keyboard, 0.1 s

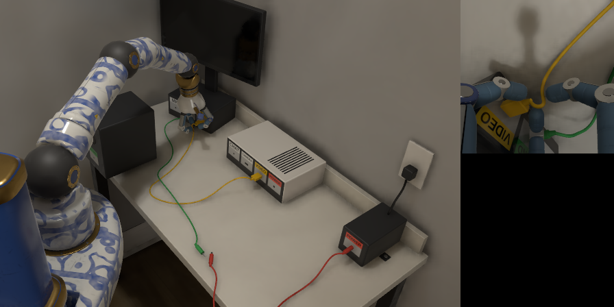R -79 965 1392, 9 99 12, -99 7 13, 24, tips 0 -21 134, 17 10 133, -18 9 133. Base. Camera 1000, 3 61 79, 100 -4 0

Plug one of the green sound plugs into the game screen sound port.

> a2 r13 s4 e1 z4 middle 2 0 1
